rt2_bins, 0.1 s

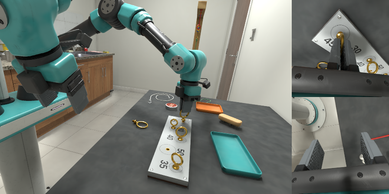R 520 -226 198, 0 39 -92, 100 0 -1, 72. L 772 140 79, 0 0 -100, 58 -82 0, 6. Camera 773 -498 331, -24 91 -33, 96 28 6

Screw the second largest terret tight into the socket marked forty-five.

0 128 128 128 128 128 128 58 128 128 128 128 128 88 255
